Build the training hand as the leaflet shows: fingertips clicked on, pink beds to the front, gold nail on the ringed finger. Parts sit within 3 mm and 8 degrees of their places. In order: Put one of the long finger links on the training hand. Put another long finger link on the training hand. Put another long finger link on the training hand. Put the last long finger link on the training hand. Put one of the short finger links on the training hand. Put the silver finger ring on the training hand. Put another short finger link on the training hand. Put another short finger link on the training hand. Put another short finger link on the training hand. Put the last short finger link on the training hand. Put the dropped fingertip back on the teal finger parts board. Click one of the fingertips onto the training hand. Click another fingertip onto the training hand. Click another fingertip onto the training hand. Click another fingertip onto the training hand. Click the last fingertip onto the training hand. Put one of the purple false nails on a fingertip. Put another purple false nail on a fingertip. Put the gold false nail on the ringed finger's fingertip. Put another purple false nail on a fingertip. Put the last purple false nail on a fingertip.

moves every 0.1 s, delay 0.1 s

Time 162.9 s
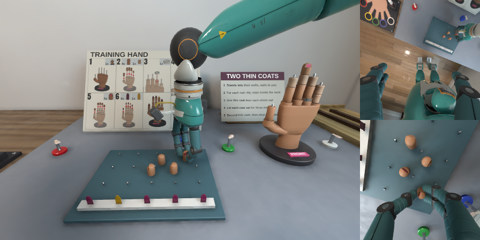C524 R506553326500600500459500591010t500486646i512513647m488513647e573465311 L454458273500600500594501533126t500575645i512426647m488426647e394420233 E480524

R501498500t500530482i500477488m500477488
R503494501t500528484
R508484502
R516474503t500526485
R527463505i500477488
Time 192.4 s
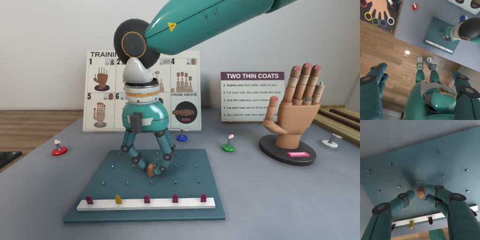C524 R485552315500600500598500482021t500481646i512518647m488519647e553463311 L454458273500600500594501533126t500575645i512426647m488426647e394420233 E480524

R500503500t500505500i500495500m500495500
R500502500t500505500i500495500m500495500
Rt500505500i500495500m500495500
Rt500501500i500495500m500499500
Rt500507497i500496498m500495498
R500500500t500518491i500487494m500486494
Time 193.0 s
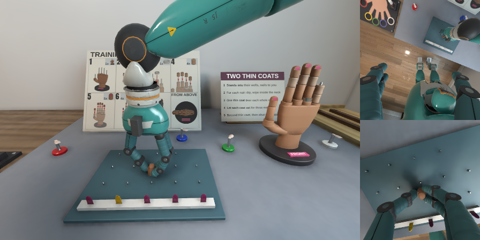C524 R485553315500600500598500482009t500486646i512512647m488513647e553463311 L454458273500600500594501533126t500575645i512426647m488426647e394420233 E480524

R501498500t500527484i500480490m500479490
R503494501500499500500t500521488i500484492m500483492
R511484503500495500500t500520489i500483492m500482492
R521473505500491500500t500519490
R536463508500485500500
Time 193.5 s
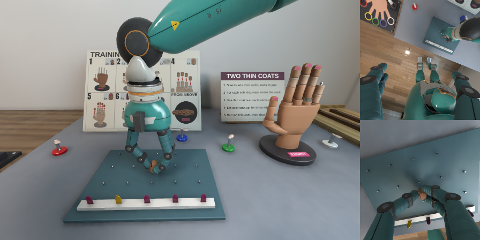C524 R487550315500600500599500485005t500490644i512511646m488512647e556461312 L454458273500600500594500533126t500575645i512426647m488426647e394420233 E480524

R547458511500479499500
R554455513500476499500t500521489i500482491m500481491
R557455513499475499500t500524487i500480490m500478489
R558454513499474499500t500526485i500478489m500476488e556473479
R558454514500474498500t500527484i500477488m500475487e551474475
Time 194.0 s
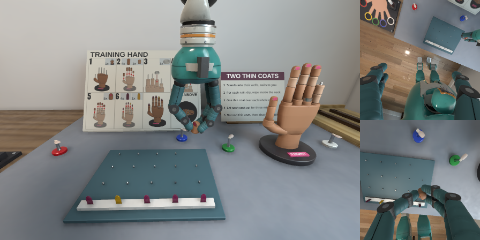C524 R512527321501600501597499522005t500490644i512511646m488512646e582447308 L454458273500600500594500533126t500575645i512426647m488426647e394420233 E480524

R558454514500474498500
R558455514500474499500
R558455514500474499500
R557457513501475498500
R558464514501474498500
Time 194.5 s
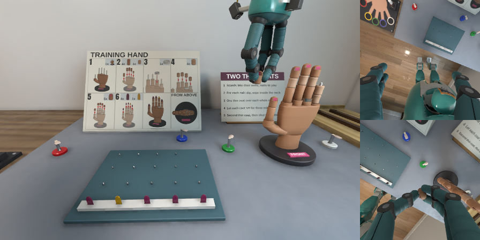C524 R543503329501600502576498565005t500490644i512510646m488512646e608437292 L454459273500600500594500533126t500575645i512426647m488426647e394421233 E480524

R557474514500474499500
R557486514500474499500
R555497513501475499500
R547511512501479499500
R536521509501484499500
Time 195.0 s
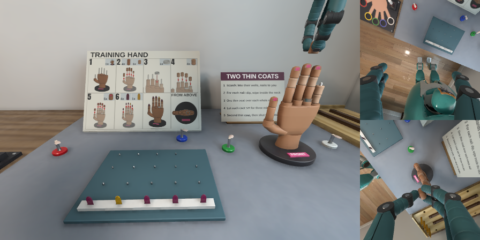C524 R571491335501600503542496591005t500490644i512510646m488512646e623437277 L454459273500600500594500533126t500575645i512426647m488426647e394421233 E480524

R522527506500490499500
R510527503500495499500
R503520501
R501511500
R500505500
